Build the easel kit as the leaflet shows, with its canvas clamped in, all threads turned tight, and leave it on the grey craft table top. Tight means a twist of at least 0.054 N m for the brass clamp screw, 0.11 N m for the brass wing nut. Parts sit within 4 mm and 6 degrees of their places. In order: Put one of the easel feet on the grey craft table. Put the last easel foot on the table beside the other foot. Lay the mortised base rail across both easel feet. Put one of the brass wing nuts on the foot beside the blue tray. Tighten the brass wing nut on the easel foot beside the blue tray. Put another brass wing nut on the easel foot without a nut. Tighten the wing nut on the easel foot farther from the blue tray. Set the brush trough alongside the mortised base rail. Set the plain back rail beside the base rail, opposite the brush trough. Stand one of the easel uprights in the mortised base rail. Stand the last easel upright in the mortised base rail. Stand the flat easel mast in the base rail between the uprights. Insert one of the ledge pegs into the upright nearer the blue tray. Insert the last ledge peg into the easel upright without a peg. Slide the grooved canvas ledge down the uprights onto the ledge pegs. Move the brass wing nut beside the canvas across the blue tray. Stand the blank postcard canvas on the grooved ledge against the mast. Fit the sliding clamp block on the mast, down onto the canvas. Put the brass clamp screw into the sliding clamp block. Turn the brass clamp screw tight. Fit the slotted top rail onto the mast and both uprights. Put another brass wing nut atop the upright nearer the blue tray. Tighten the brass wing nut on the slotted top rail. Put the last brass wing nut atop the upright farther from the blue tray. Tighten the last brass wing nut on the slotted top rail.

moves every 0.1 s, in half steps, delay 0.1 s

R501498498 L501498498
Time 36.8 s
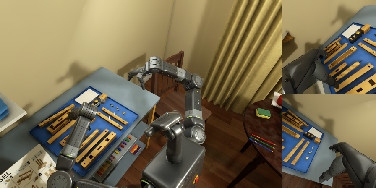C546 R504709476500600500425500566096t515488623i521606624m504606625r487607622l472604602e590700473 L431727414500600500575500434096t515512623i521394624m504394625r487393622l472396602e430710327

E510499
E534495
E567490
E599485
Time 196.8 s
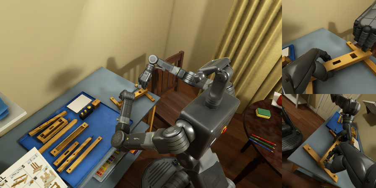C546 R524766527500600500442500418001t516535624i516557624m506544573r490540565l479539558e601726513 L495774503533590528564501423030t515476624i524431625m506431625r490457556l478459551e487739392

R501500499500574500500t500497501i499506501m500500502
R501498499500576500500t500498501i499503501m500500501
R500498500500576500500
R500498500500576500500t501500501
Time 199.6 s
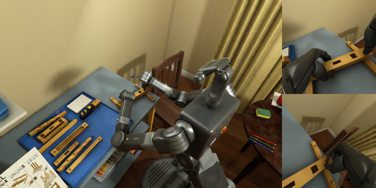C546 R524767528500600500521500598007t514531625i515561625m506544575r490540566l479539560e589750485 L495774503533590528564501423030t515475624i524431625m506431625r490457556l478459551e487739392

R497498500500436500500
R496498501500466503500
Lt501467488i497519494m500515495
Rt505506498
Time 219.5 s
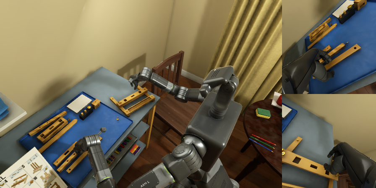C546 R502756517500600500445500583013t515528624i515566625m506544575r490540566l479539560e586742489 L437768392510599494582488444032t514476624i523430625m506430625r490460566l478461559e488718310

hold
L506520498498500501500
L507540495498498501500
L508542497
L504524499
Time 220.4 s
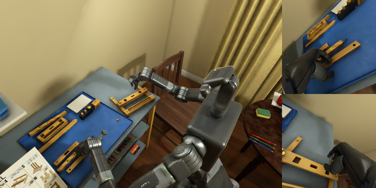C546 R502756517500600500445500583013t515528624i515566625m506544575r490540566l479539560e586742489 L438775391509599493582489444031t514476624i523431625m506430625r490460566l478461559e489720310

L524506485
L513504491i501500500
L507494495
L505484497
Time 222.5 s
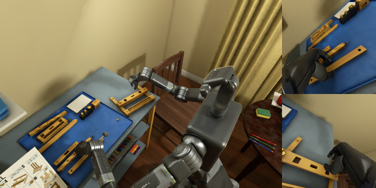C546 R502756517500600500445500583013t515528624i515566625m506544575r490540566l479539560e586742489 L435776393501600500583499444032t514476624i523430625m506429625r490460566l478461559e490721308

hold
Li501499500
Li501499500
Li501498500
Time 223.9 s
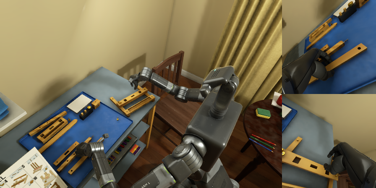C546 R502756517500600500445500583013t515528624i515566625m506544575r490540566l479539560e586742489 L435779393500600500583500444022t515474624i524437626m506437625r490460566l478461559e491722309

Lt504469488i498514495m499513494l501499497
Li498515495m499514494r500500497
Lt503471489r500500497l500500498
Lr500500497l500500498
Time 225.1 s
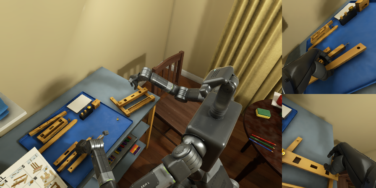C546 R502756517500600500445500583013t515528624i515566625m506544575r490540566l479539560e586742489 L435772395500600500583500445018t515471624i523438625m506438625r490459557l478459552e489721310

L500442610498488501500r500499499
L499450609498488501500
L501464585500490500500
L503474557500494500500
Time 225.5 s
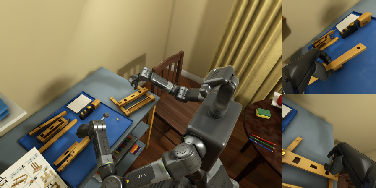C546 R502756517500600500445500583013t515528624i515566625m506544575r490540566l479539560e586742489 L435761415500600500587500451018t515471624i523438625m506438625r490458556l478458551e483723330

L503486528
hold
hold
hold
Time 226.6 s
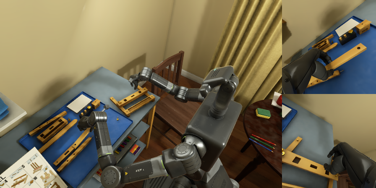C546 R502756517500600500445500583013t515528624i515566625m506544575r490540566l479539560e586742489 L435758423500600500589500454018t514471624i523438625m506438625r490457556l478458551e482723338

B500500497
B500500487
B500500472
B501500457
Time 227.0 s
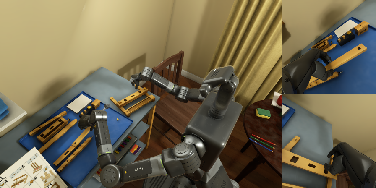C546 R505756519500600500447500585013t515528624i515566625m506544575r490540566l479539560e588742489 L436758427500600500587500451018t514471624i523438625m506437625r490457556l478458551e481723339

L503496500 B501500446
Le496494498 B501500436
B501500430
B502501425
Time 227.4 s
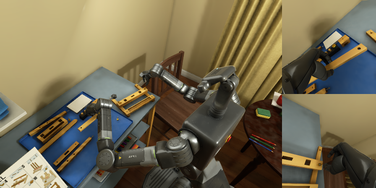C546 R528756532500600500462500592013t515528624i515566625m506544575r490540566l479539560e603742488 L444758453500600500578500437018t514471624i523438625m506437625r490457556l478458551e475723357

B501501426
B501500429
B501500435
B501500443
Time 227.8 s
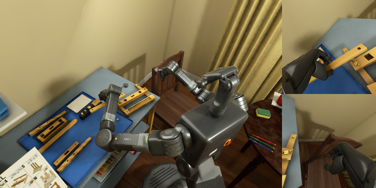C546 R560756543500600500482500598013t515528624i515566625m506544575r490540566l479539560e624742484 L461758483500600500563500422018t514471624i523438625m506437625r490457556l478458551e470722383

B501500456
B501500470
B500500484
hold
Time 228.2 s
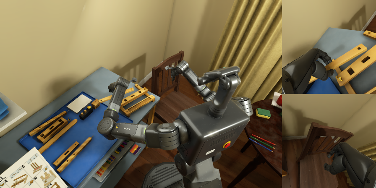C546 R578756546500600500494500600013t515528624i515566625m506544575r490540566l479539560e636742479 L473758499500600500553500415018t514471624i523438625m506437625r490457556l478458551e470722400

hold
hold
hold
L504498502
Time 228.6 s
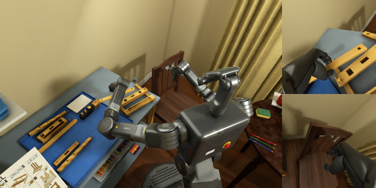C546 R579756546500600500495500600013t515528624i515566625m506544575r490540566l479539560e637742479 L473758499500600500553500415018t514471624i523438625m506437625r490457556l478458551e470722401

L509500513500498500500
L518506528500496500500
L532514552500492500500
L542520572499488502500
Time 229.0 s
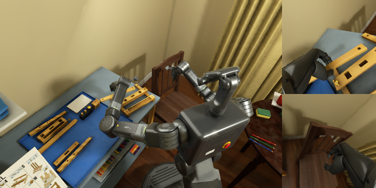C546 R579756546500600500495500600013t515528624i515566625m506544575r490540566l479539560e637742479 L475759503500600500555499416018t514471624i523438625m506437625r490457556l478458551e472723404

L553526587499486502500
L551526586500486500500
L542530572502490501500
L530530551502492501500
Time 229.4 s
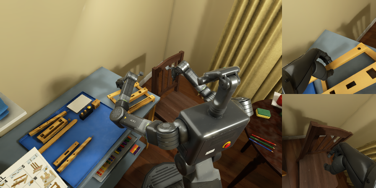C546 R579756546500600500495500600013t515528624i515566625m506544575r490540566l479539560e637742479 L483764518501600499561498421018t514471624i523438625m506437625r490457556l478458551e484724421

L517526525
L507518510
L498510499
hold
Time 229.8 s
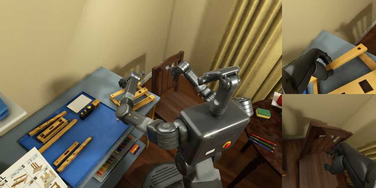C546 R579756546500600500495500600013t515528624i515566625m506544575r490540566l479539560e637742479 L488770525500600499564499423018t514471624i523438625m506437625r490457556l478458551e491724427

hold
hold
L501502498502496501500
L501506498
L501504498503496499500
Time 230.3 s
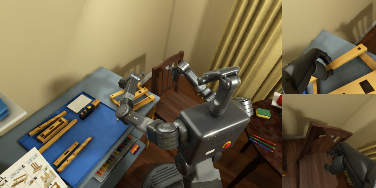C546 R579756546500600500495500600013t515528624i515566625m506544575r490540566l479539560e637742479 L487770525500600500565500424018t514471624i523438625m506437625r490457556l478458551e491725427

hold
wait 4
L499496497
hold
hold
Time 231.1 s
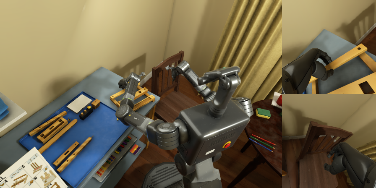C546 R579756546500600500495500600013t515528624i515566625m506544575r490540566l479539560e637742479 L487771525501600501566500425018t514471624i523438625m506437625r490457556l478458551e491725427

hold
L501502498
L500508500497502501500
L500512500
L501508498
hold
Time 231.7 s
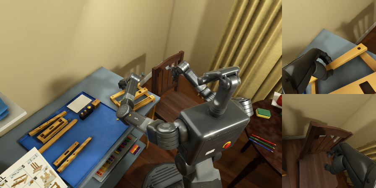C546 R579756546500600500495500600013t515528624i515566625m506544575r490540566l479539560e637742479 L487773525500600500565499424018t514471624i523438625m506437625r490457556l478458551e492726427

hold
L501500498
hold
hold
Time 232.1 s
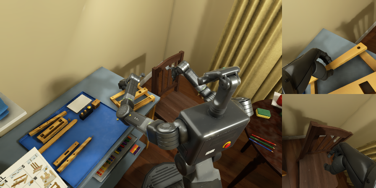C546 R579756546500600500495500600013t515528624i515566625m506544575r490540566l479539560e637742479 L487773525500600500565499424018t514471624i523438625m506437625r490457556l478458551e492726427

hold
L501492498
L501486498
L501480498
L501480498
hold
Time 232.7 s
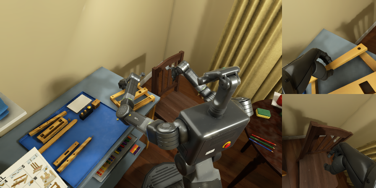C546 R579756546500600500495500600013t515528624i515566625m506544575r490540566l479539560e637742479 L487772525500600500565499424018t514471624i523438625m506437625r490457556l478458551e492725427

hold
hold
R493502486504498502500
R483506468506496501500 Lt504471489i498515494
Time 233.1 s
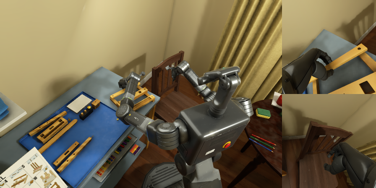C546 R579756546500600500495500600013t515528624i515566625m506544575r490540566l479539560e637742479 L487770525500600499565499424018t514471624i523438625m506437625r490457556l478458551e492725427

R468512444513494501500 L501496498
R455518425519492502500
R447522413521492503500
R443524407521490503500
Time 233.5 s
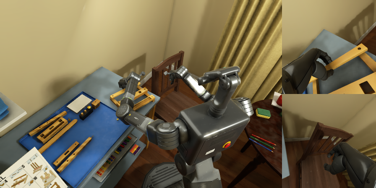C546 R573759537499600508491492599013t515528624i515566625m506544575r490540566l479539560e638748474 L487770525500600499565499424018t514471624i524438625m506437625r490457556l478458551e492725427

R443524407522490505500
R442526404522490505500e496534454
R445524407523490504500
R443524407523490504500
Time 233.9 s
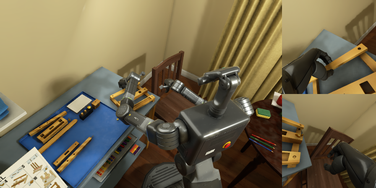C546 R561764519495597523485476596013t515528624i515566625m506544575r490540566l479539560e637756464 L487770525500600499565499424018t514471624i524438625m506437625r490457556l478458551e492725427

R446526410521490503500
R450524416518490504500
R462516437514492502500
R475510458510496502500
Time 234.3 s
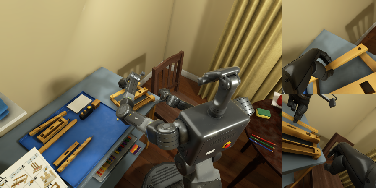C546 R550769502491593537479462590013t515528624i515566625m506544575r490540566l479539560e634761455 L487770525500600500565499424018t514471624i524438625m506437625r490457556l478458551e492725428

R489504480
R497502492502500501500
hold
hold
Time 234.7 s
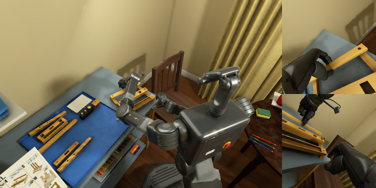C546 R546770496490591541478458588013t515528624i515566625m506544575r490540566l479539560e632763451 L487770525500600500565499424018t514471624i524438625m506437625r490457556l478458551e492725428

hold
hold
R503498499
R504498500
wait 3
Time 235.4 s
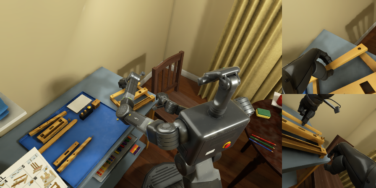C546 R547770496490591541478458588013t515528624i515566625m506544575r490540566l479539560e633763451 L487770525500600500565499424018t514471624i524438625m506437625r490457556l478458551e492725428

L503504499502498501500
L503512499
L503514499t505471489m500515493
L501510498e498498499
hold
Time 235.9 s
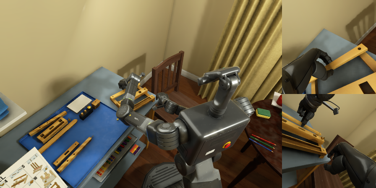C546 R547770496490591541478458588013t515528624i515566625m506544575r490540566l479539560e633763451 L487773525500600500566500425018t514471624i524438625m506438625r490457556l478458551e492726427

L503500499
hold
hold
L503488499
L503478499
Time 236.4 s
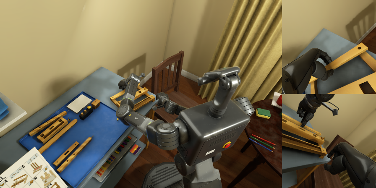C546 R547770496490591541478458588013t515528624i515566625m506544575r490540566l479539560e633763451 L487773525500600500566500425018t515471624i524438625m507438625r490457556l478458551e492725427

L503478499
R503498499
hold
hold
L498504499499500502500
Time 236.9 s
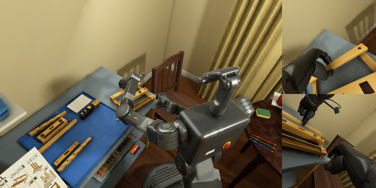C546 R547770496490591541478458588013t515528624i515566625m506544575r490540566l479539560e633763451 L487771525500600500566500425018t515471624i524438625m507438625r490457556l478458551e491725427

L496510500
L497512501497500501500
L500510500
hold
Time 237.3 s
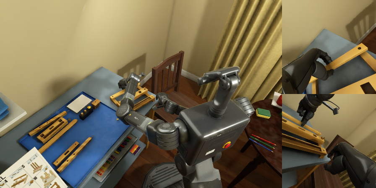C546 R547770496490591541478458588013t515528624i515566625m506544575r490540566l479539560e633763451 L486772525499600500566500425018t515471624i524438625m507438625r490457556l478458551e492725428

hold
hold
L501500498
L502492496
hold
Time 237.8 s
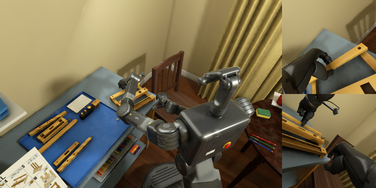C546 R547770496490591541478458588013t515528624i515566625m506544575r490540566l479539560e633763451 L486772525499600499566500425018t515471624i524438625m507438625r490457556l478458551e492724428

hold
L503494499
hold
hold
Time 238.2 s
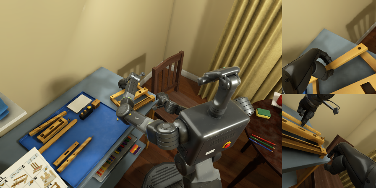C546 R547770496490591541478458588013t515528624i515566625m506544575r490540566l479539560e633763451 L486772525499600499566500425018t515471624i524438625m507438625r490457556l478458551e492724428

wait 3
L504496500
hold
hold
L500498500
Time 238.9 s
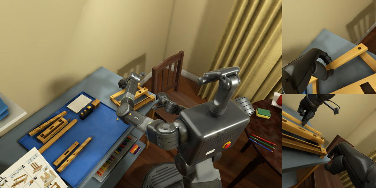C546 R547770496490591541478458588013t515528624i515566625m506544575r490540566l479539560e633763451 L487771525499600499566500425018t515471624i524438625m507438625r490457556l478458551e492724428

hold
L503500499
L503502497501502498500
L503506497
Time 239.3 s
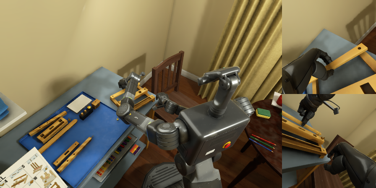C546 R547770496490591541478458588013t515528624i515566625m506544575r490540566l479539560e633763451 L487772525499600499566500425018t515471624i524438625m507438625r490457556l478458551e492724428

L502508496
L503508497
hold
hold
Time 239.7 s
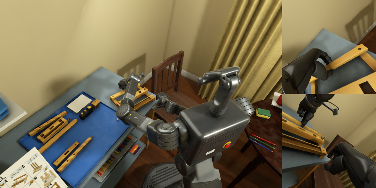C546 R547770496490591541478458588013t515528624i515566625m506544575r490540566l479539560e633763451 L487773525500600499565499424018t515471624i524438625m507438625r490457556l478458551e492725428

hold
L501490498
L501484498
L500480500t505470488i498514495
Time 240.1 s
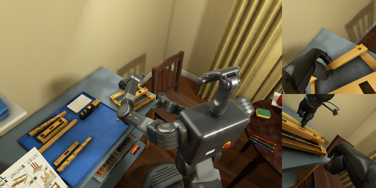C546 R547770496490591541478458588013t515528624i515566625m506544575r490540566l479539560e633763451 L487773525500600499565499424018t515471624i524438625m507438625r490457556l478458551e492725428

L503482499
L503486499
hold
hold
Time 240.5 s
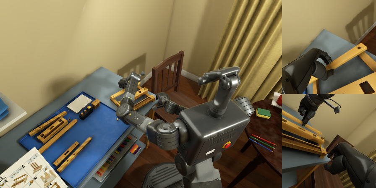C546 R547770496490591541478458588013t515528624i515566625m506544575r490540566l479539560e633763451 L487770525500600499565499424018t516471624i525438625m507438625r490457556l478458551e492724428

hold
L499500497500502500500
L499504497501504498500
hold
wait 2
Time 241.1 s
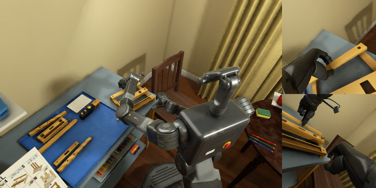C546 R547770496490591541478458588013t515528624i515566625m506544575r490540566l479539560e633763451 L487771525501600499564499423018t516471624i525438625m507438625r490457556l478458551e491725427

L500502500501500503500
L500506500
L503510499
L503508499
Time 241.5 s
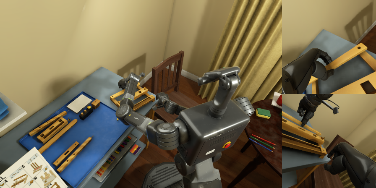C546 R547770496490591541478458588013t515528624i515566625m506544575r490540566l479539560e633763451 L487772525500600500564500423018t516471624i525438625m507438625r490457556l478458551e492725427

hold
hold
hold
L500490500
L500484500
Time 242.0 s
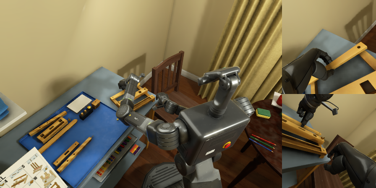C546 R547770496490591541478458588013t515528624i515566625m506544575r490540566l479539560e633763451 L487774525500600500564500423018t516471624i525438625m507438625r490457556l478458551e492726427

L503480499
L503482499
hold
hold
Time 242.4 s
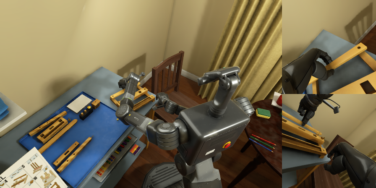C546 R547770496490591541478458588013t515528624i515566625m506544575r490540566l479539560e633763451 L487771525500600500564500423018t516471624i525438625m507438625r490457556l478458551e491725427

Lt503470488i497514495
hold
hold
L502502495
L502510495498502499500
